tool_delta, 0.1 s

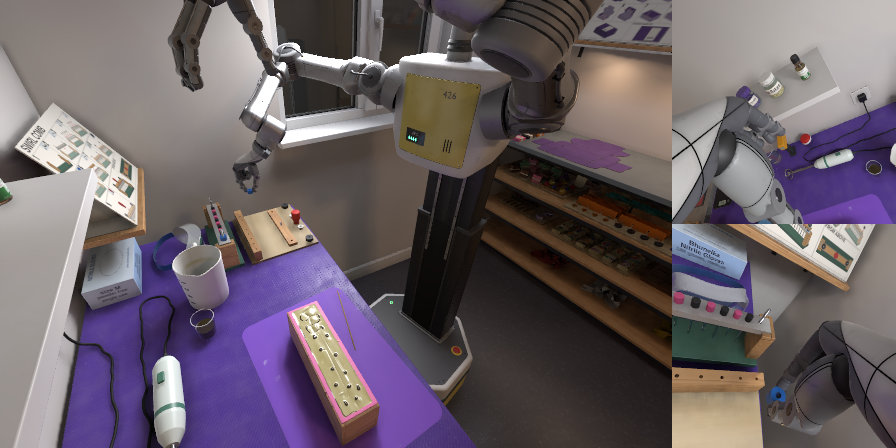R -316 544 992, 1 100 1, -100 1 7, 6, tips 16 34 134, 17 65 136, 7 49 70, -11 45 62. L -150 81 493, 0 100 0, 74 0 67, 104, tips 9 10 133, 25 -112 135, 6 -113 135, -11 -113 131. Base. Camera 687, -1 58 82, 100 1 0

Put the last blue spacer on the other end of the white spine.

R519547488500501491494t500507498i501493498m500500500r499501499 L500500500 B500500500
